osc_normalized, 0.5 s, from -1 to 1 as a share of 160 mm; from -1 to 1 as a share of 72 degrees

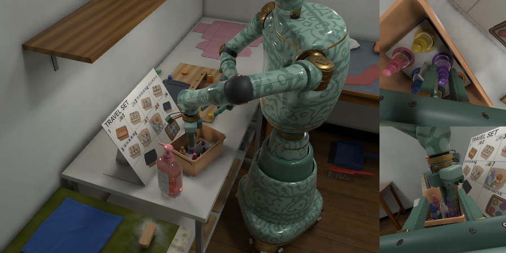R 401 57 942, 71 71 0, 71 -71 -1, 55. L 491 140 856, -2 0 -100, -12 -99 0, 22. Base. Camera 647 1317 1898, -10 -77 -63, -99 14 -2

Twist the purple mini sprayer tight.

[0.009, 0.009, -0.001, 0.000, 0.000, 0.000, 0.01, 0.001, -0.003, 0.336, 0.011, -0.002, 0.554, 1.00, 0.000, 0.000, 0.000]
